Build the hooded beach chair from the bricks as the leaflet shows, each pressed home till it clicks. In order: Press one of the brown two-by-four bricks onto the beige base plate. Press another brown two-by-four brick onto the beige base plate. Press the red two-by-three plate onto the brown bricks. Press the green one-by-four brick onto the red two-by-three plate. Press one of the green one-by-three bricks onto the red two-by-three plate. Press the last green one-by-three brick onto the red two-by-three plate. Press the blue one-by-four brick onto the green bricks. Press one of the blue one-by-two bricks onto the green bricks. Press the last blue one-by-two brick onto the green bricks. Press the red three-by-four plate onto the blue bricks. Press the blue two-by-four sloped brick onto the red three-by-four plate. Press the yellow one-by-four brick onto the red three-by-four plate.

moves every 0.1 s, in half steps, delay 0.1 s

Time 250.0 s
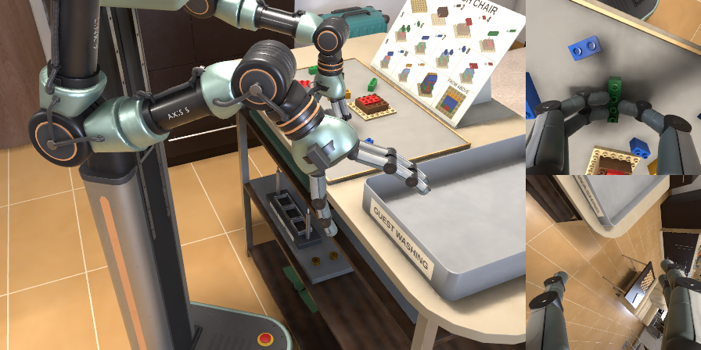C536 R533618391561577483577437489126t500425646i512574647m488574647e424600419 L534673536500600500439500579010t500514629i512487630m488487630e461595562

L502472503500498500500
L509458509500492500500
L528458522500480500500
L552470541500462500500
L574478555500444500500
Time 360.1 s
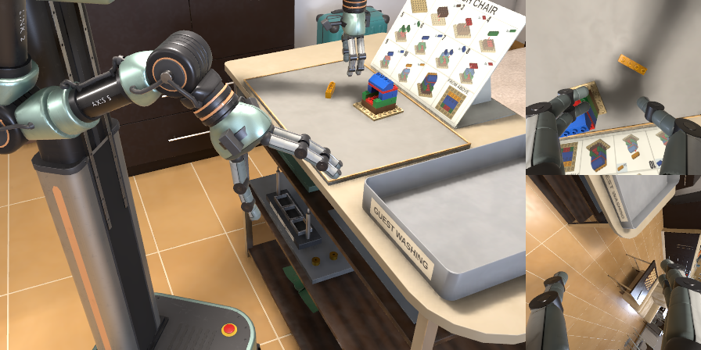C536 R505618400561577483577437489126t500425646i512574647m488574647e397600428 L550652580500600501492499600066t500542642i512458644m488459643e474582589

L462550530500530500500
L471544521500526500500
L483530510500516500500
L491520504
L496508501502502499500
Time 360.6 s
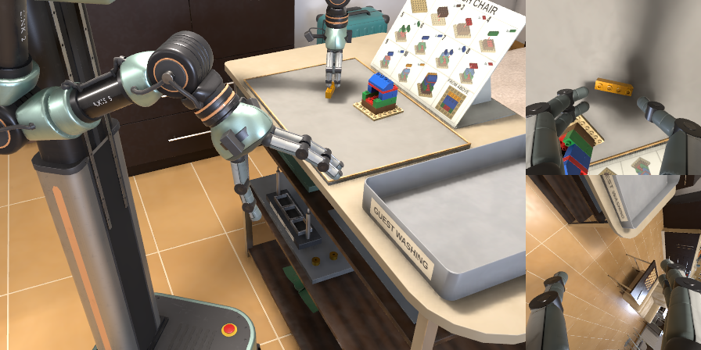C536 R505618400561577483577437488126t500425646i512574647m488574647e397600428 L542664587500600500515500599066t500542643i512459643m488458643e467581593

hold
hold
L499498498
hold
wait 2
L499508498
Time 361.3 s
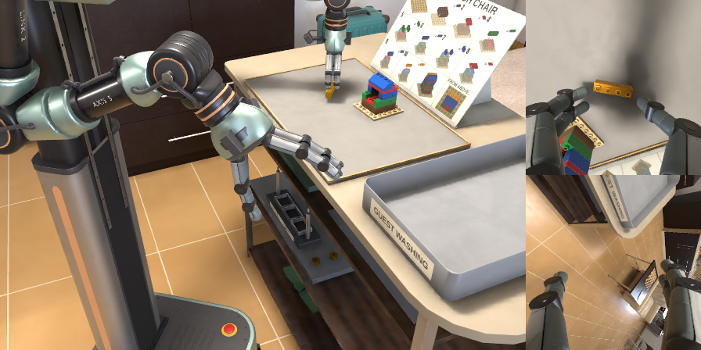C536 R505618400561577483577437488126t500425646i512574647m488574647e397600428 L542665587500600500515500599066t500542643i512459643m488458643e467582592

L499518498
L498524497
L496524498
L497518500
L497512500
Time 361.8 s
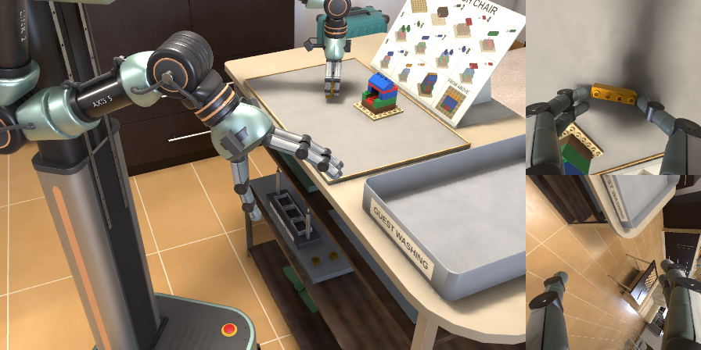C536 R505618400561577483577437488126t500425646i512574647m488574647e397600428 L542671587500600500515500599066t500542643i512459643m488458643e468584588

L497504500
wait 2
Lt500498497i500504495m500504495
Lt500493492i500512487m500512487
Lt500489487
Lt500491493i500499500m500510492
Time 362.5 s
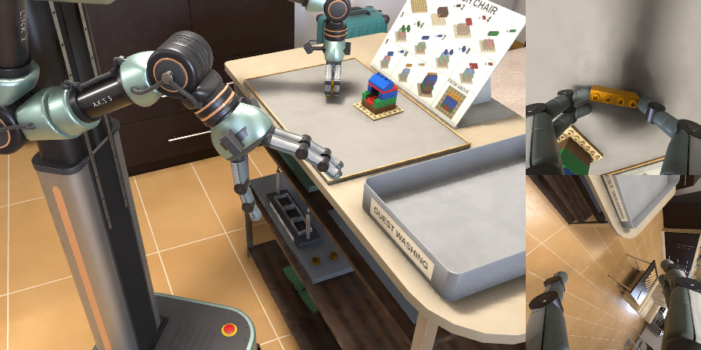C536 R505618400561577483577437488126t500425646i512574647m488574647e397600428 L542672587500600500515500599057t500540638i512464636m488467636e468585587

Lt500497502i500500502m500499500
Lt500499506i500508500m500498502
Lt500496505i500516495m500501501
Lt500489500i500516494m500505499
Lt500486498i500512497m500506499
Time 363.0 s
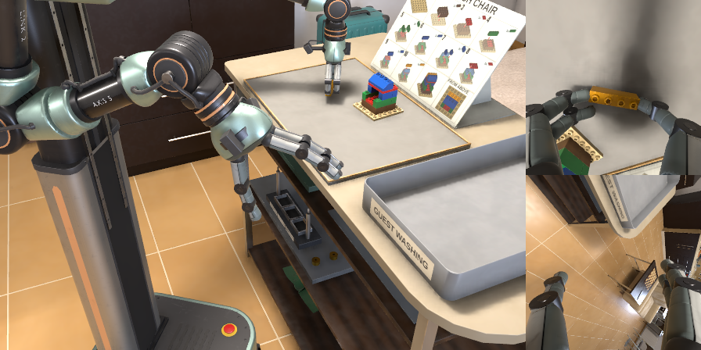C536 R505618400561577483577437488126t500425646i512574647m488574647e397600428 L542672587500600500515500599055t500540640i512465635m488470633e468585587

L499490498t500484492i500514493m500507495
L499482498t500484490
L497474500i500516493
L496468501t500487493m500501499
L497470500
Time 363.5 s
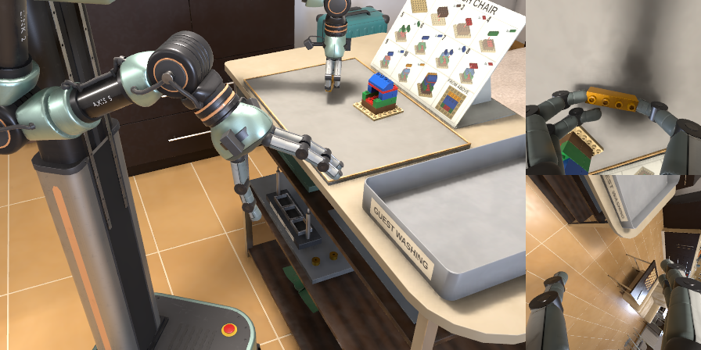C536 R505618400561577483577437488126t500425646i512574647m488574647e397600428 L542668587500600501515499599049t500535635i512462633m488478628e467584589

L499478498t500489497
L498488497
hold
hold
hold
L505486496498490501500
